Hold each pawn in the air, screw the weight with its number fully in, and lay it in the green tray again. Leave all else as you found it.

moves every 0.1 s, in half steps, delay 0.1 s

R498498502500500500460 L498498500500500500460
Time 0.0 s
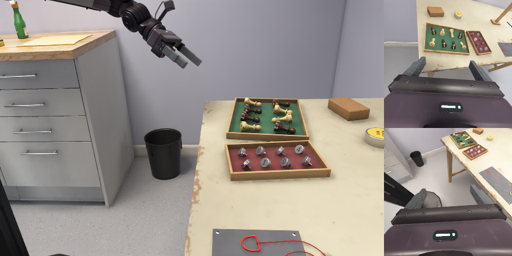C525 R424529319542557570587497450110e326451271 L497551466573557462467480408110e381488465

R509490509507502505460 L505490495502500502460
R528478519520506514460 L516474484505502505460
R552464534537512526500 L532454467511504509500
R573448547550518536500 L548436451514506514460
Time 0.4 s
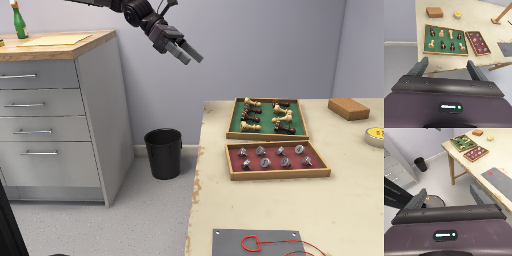C525 R428525321541552575585509448102e329452271 L500547464571560463467482407090e382488465

R584438556558520541460 L555426442516506516460
R586436558560520541460 L557424442518508516467e575494545
R584436558562520541472 L555422444518508516500e597490548
R582438558562520541500 L553420444518506516500
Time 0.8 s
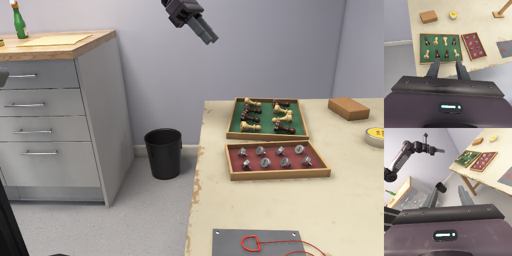C525 R447512334539529587566557451044e344461274 L512531451561573469464490407035e393487473

R582438558560520541500 L553420442518506516500
R582436556559520543500 L555422440516508516500
R584436554561522543500 L555422440516508516500
R582438554560522541500 L553422442518506516500
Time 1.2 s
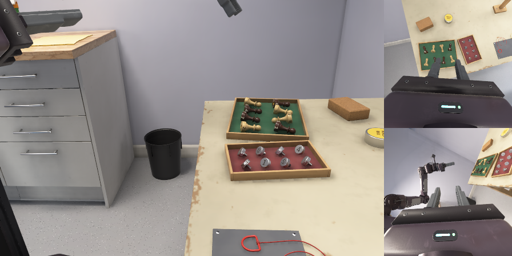C525 R467498346547502588536591479038e354474284 L525514438550583476459498409035e422479484

R569446546552518536500 L544430451516504514500e635402500
R552458536541514529500 L530446463511504509500e595408495
R528474521524510517500 L515468478505504505500e553436496
R505488509 L501484490502502502500
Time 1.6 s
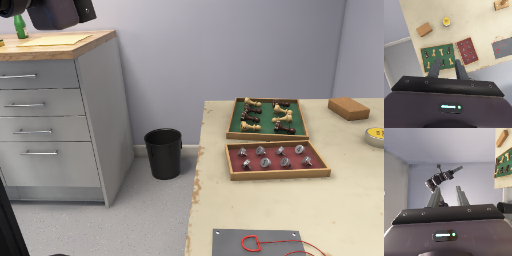C525 R482488356559485579510599511038e361487297 L535501429541590484456504410035e450460484

hold
hold
hold
hold
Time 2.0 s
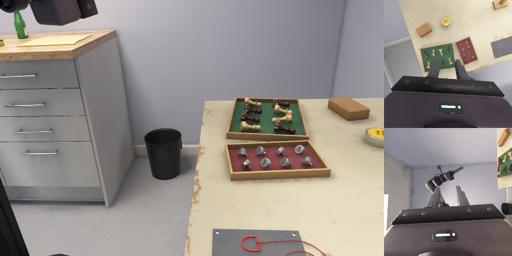C525 R482487356560485578509599512038e361488298 L535500428540590484456504410035e453456484

hold
R496496502 L496496502
L494496501
hold
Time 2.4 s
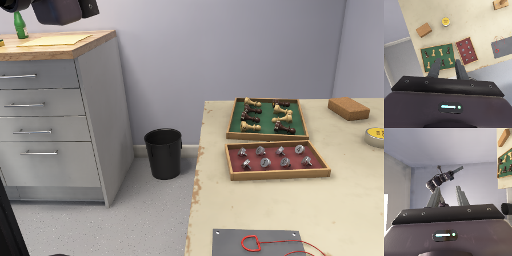C525 R482487356560485578510599512038e361488298 L535500428540590484456504410035e453456484

hold
hold
R496500502
R496504502 L496504500
R496514500e504516502 L496514500e504512498
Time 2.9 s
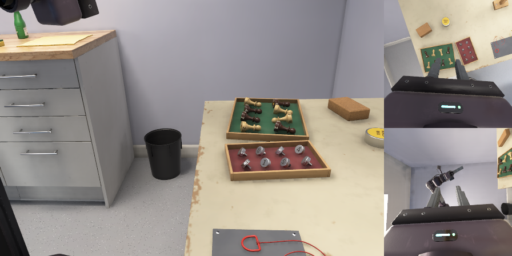C525 R482488356560485578510599512038e361488298 L535500428540590484456504410035e453456484

R496526500e504530502 L496524500e504526498
R498534500e504538502 L498532500e504534498
R498540500e504538502 L498540500e502538500
R496550500e504540502 L496550502e500540500
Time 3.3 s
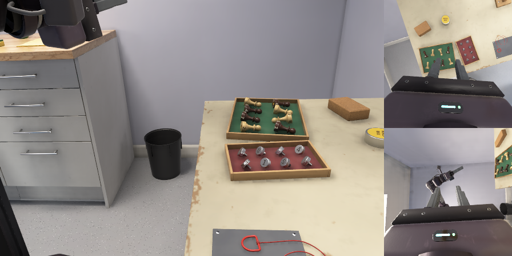C525 R482494356560485578510599512038e361494299 L535507428540590484456504410035e453462484

R496546502e504540502 L496546502e500540500
R496538502e504540500 L496538502e502538498
R496538502e504540500 L496538500e504538498
R496540500e504540500 L496540500e504540498
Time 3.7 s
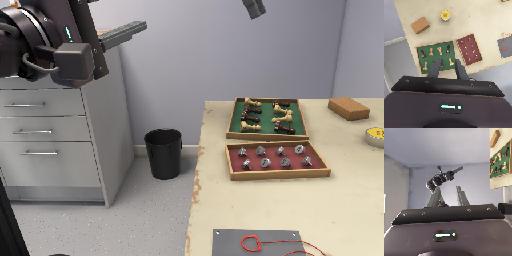C525 R482505356560485578510599512038e361503299 L535518428540590484456504410035e452471484

R496540500e504540502 L496540500e502540498
R498538500e504538500 L498538500e504536498
R498538500e504540500 L498538500e504538498
R496540500e504542500 L496538500e504540498
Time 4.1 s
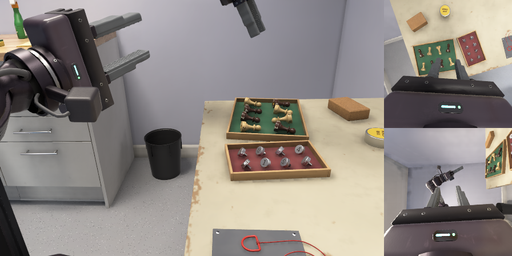C525 R482514356560485578510599512038e361512299 L535527428540590484456504410035e452480484

R496540500e504542502 L496538500e502540498
R496538502e504540502 L496538502e502538498
R496538502e504538500 L496538502e502538498
R496538502e504538500 L498536500e504536498
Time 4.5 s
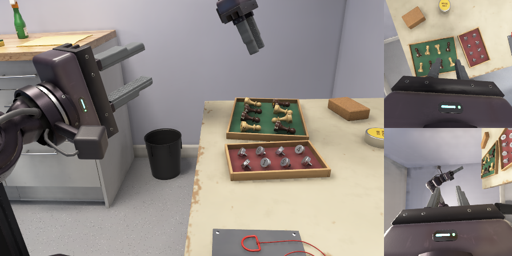C525 R482523356560485578510599512038e361522299 L535536428540590484456504410035e452490484

R498538500e504538500 L498538500e504536498
R498536500e504540500 L496538500e502538498
R498538500e504540500 L496538500e502540498
R496540500e504540500 L496538500e502538498
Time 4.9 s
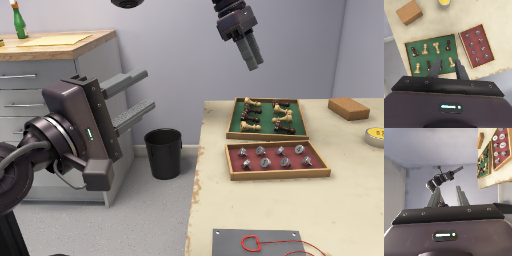C525 R482532356560485578510599512038e361531299 L535545428540590484456504410035e452499484

R496536500e502540500 L498534502e504536498
R496524500e502538500 L498524500e506534499
R498514500e504524500 L496514500e506522499
Re504508500
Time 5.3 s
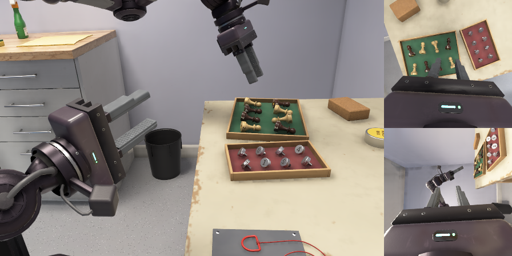C525 R482539356560484578510599512038e361540298 L535552428540590484456504410035e452508484

hold
hold
hold
L502508498
L508522497e504484502
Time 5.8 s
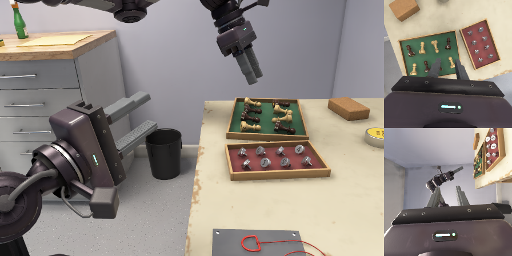C525 R482540356560485578510599512038e361541298 L535553428540590484456504410035e453509484

L519548492e510482499
L528566487
L527562489
L519544492
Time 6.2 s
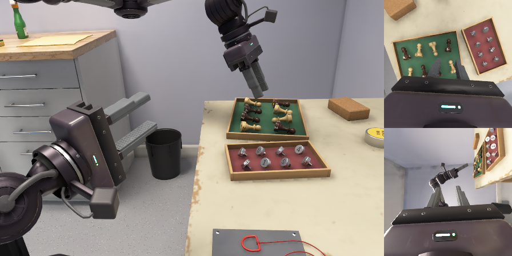C525 R482540356560485578510599512038e361541298 L539563426540590484456504410035e455506484

L507520495500500498500
hold
hold
hold
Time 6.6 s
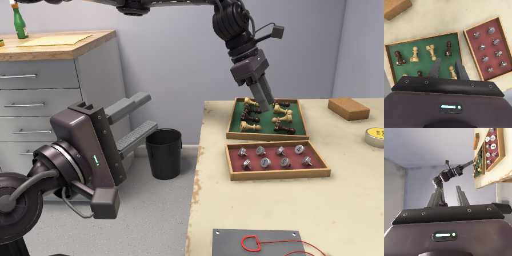C525 R482540356560485578510599512038e361541298 L542569425541590485456505410035e456505483

hold
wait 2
L496498498
hold
hold
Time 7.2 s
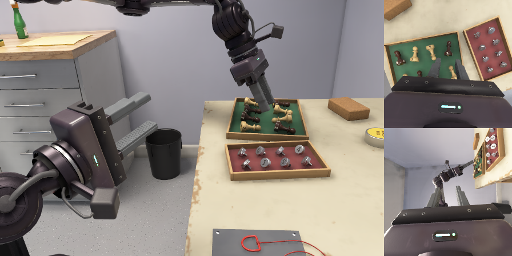C525 R482540356560485578510599512038e361541298 L542569425541590484456504410035e456505483

hold
L504514498
L513530495
L515534494
